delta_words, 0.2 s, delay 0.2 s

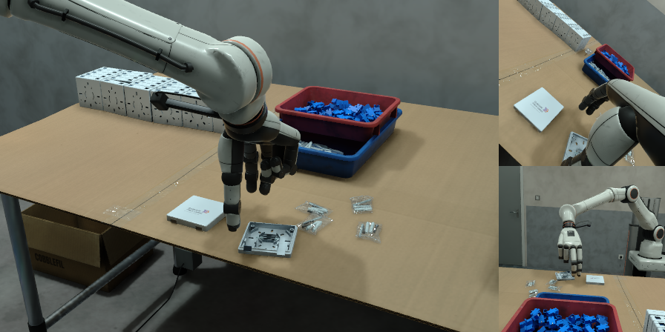R -15 469 884, -4 100 1, 31 0 95, 108, tips 21 2 177, 33 131 179, 9 131 178, -14 57 94, -30 55 84. Camera 529, -1 42 91, 100 2 0

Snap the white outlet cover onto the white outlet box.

R left 70 down 1 away 46 tipnear 1 cw 9 tipright 2 close 10t500506500i500499500m500496500r500500498l500500499
